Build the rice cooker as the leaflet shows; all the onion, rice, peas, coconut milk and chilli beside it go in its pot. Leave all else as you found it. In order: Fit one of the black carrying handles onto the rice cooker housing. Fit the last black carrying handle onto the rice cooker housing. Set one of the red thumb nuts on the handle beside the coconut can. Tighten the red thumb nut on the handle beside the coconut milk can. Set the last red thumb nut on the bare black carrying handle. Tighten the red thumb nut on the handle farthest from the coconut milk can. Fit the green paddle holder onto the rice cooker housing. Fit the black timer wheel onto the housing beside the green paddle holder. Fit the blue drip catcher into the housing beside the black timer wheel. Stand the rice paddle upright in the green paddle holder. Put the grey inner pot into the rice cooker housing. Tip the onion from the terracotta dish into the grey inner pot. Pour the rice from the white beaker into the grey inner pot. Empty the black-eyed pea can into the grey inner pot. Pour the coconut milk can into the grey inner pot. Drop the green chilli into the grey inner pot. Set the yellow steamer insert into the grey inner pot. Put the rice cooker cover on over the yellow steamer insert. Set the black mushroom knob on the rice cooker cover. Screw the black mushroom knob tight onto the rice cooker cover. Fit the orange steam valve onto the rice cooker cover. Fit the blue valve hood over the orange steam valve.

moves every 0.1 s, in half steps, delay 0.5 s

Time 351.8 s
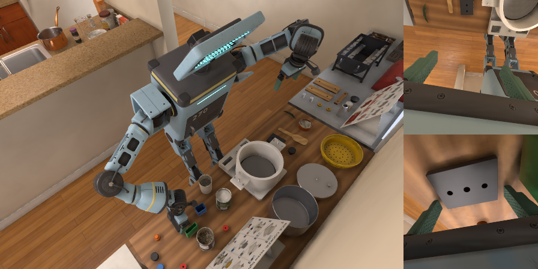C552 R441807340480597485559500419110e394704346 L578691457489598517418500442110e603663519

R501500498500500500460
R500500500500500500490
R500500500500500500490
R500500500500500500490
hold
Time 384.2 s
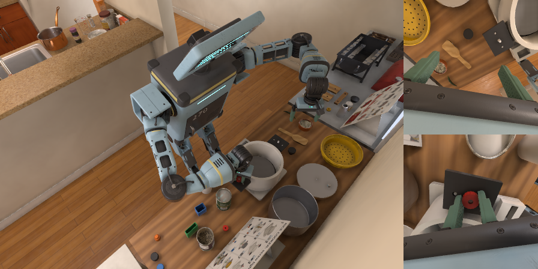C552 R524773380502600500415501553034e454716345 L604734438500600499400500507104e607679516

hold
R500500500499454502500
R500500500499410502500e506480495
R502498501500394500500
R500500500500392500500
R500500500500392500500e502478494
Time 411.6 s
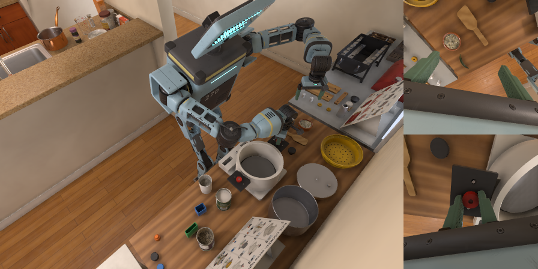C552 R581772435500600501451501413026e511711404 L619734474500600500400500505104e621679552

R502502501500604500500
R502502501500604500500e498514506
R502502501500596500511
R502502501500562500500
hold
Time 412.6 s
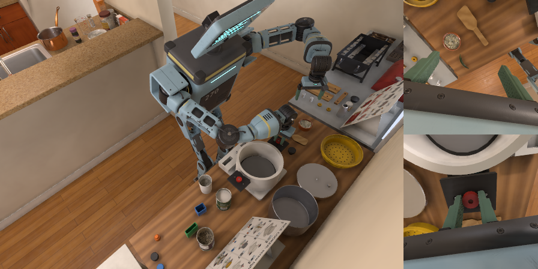C552 R581772435500600500427500568026e510719407 L619734474500600500400500505104e621679552

R498500499500416500500
R501500498500398500500e503480492
R500500500500394500500
R500498500500392500500
R500500500502392501500
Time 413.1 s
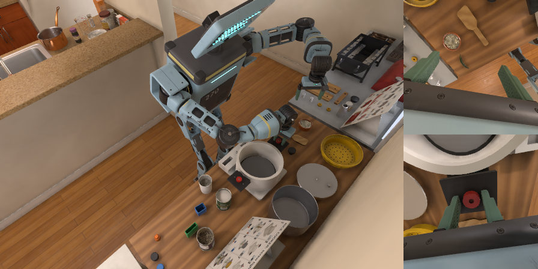C552 R581773435500600500423500564037e510718407 L620734474500600500400500505104e621679552

R500500500502392501500e504482495
R500500500500392500500
R500498500500392500500
R500500500500392500500
R500500500500392500500e502484497
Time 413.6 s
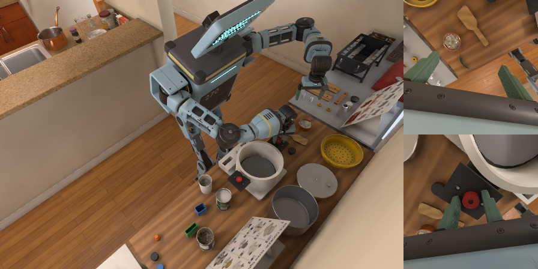C552 R581772435501600500403501475037e510714405 L620734474500600500400500505104e621679552

R500500500500392500500
R500500500500392500500
R500502500500392500500
R500500500500394500500e504486498
R500500500500392500500
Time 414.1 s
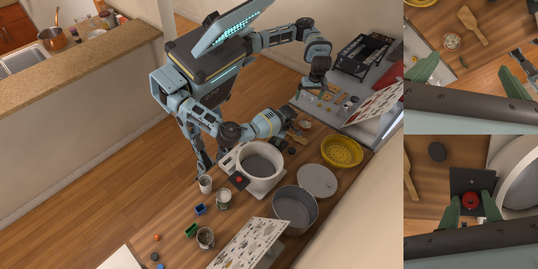C552 R581772435501600501470501405037e511710404 L619734474500600500400500505104e621679552

R500500500500392500500
R500500500500394500500
R500500500500392500500e503486500
R500500500500392500500
R500500500500394500500
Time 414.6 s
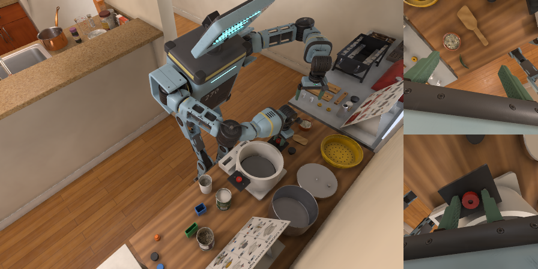C552 R581772435501600501564500423037e511707403 L619734474500600500400500505104e621679552

R500500500500394500500
R500500500500394500500e503490500
R500500500500392500500
R500500500500392500500
R500500500500392500500
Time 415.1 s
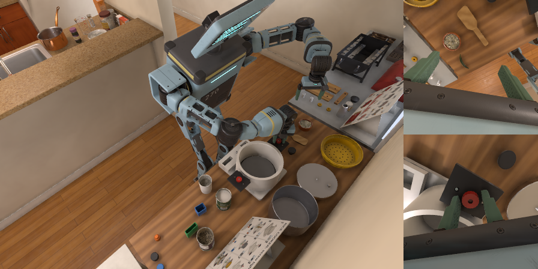C552 R582772435501600501600499503037e512705403 L620734474500600499400500505104e621679552

R500500500500394500500e503490500
R500500500500400500500
R500500500500436500500
hold
R500500500500496500500
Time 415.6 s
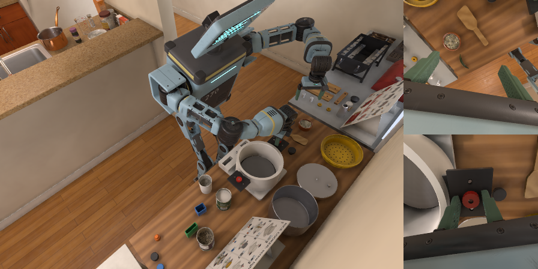C552 R581772435501600501543499590037e512704403 L619734474500600500400500505104e621679552

R500500500500500500462
hold
hold
hold
R501500498500508500500
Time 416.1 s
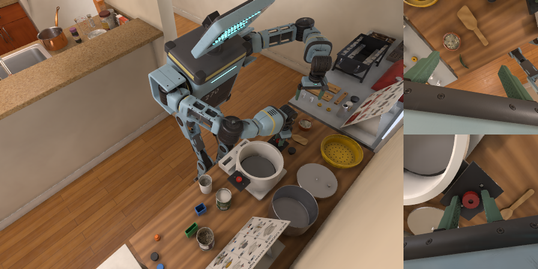C552 R581772435501600501487499599037e512703403 L619734474500600500400500505104e621679552

R501500498500544500500
R501500498500584500500
R501500498500604500500e498502499
R501500498500608500500
R501500498500608500500
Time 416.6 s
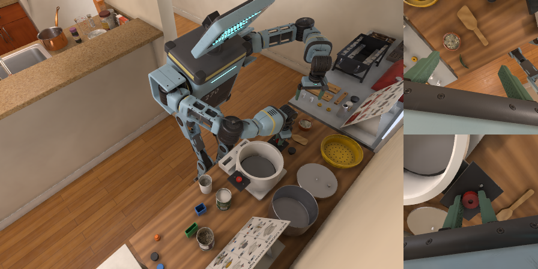C552 R581772435501600501487499599027e512703403 L619734474500600500400500505104e621679552

R501500498500608500500e498504499
R501500498498608499500
R501500498498608499500
R501500498500608500500
R501500498500608500500e499504502
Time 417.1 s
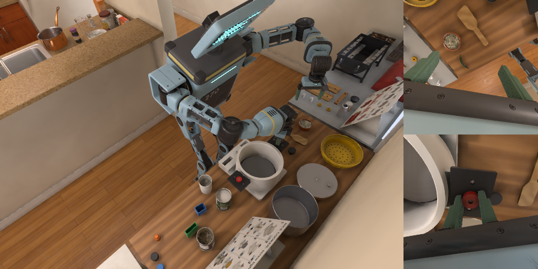C552 R581772435500600501555499584027e512704403 L619734474500600500400500505104e621679552

R501500498500608500500
R501500498500608500500
R501500498500608500500
R501500498500608500500e500504500
R501500498500608500500
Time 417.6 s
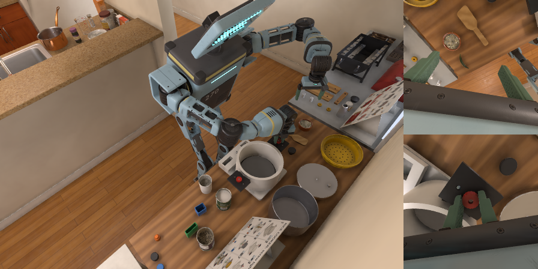C552 R581772435501600501600499499027e512706403 L619734474500600500400500505104e621679552

R501500498500608500500
R501500498500606500500
R501500498500608500500e500508503
R501500498500608500500
R503500500500608500500
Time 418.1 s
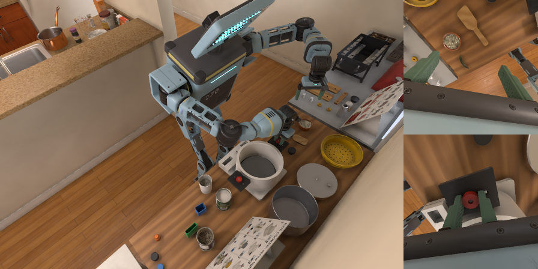C552 R581772435501600501553501415027e511708403 L619734474500600500400500505104e621679552

R503500500500608500500
R501500498500606500500e499510504
R501500498500608500500
R501500498500608500500
R501500498500606500500e501512506
